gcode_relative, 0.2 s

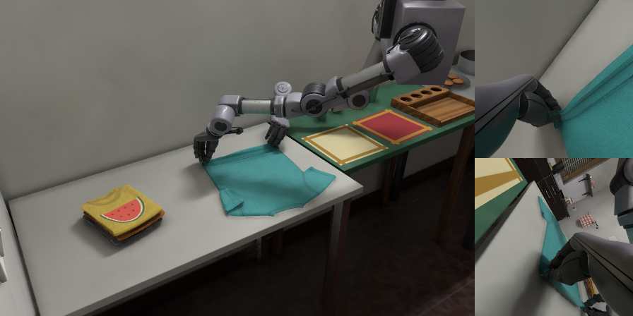R 459 -25 827, 37 35 -86, -34 91 22, 0, tips 12 43 125, 21 51 126, 5 53 127, -11 47 122, -28 48 110. L 709 115 828, 16 18 -97, -54 84 6, 0, tips 14 -42 125, 21 -56 127, 5 -52 127, -11 -47 122, -28 -49 109. Base. Camera 427 1523 1703, 10 -85 -52, -99 -11 -2

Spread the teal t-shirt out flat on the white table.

T1 M100 (thumb) -2.9 -14.9 11.0
T1 M100 (index) 0.8 11.2 6.5
T1 M100 (middle) 0.0 9.1 3.7
T1 M100 (ring) -1.5 8.0 1.0
T1 M100 (little) -0.8 4.5 1.1
T2 M100 (thumb) -3.4 14.5 10.7
T2 M100 (index) 1.1 -10.7 5.4
T2 M100 (middle) 0.0 -10.3 3.4
T2 M100 (ring) -1.5 -7.0 1.0
T2 M100 (little) -1.0 -6.0 1.0
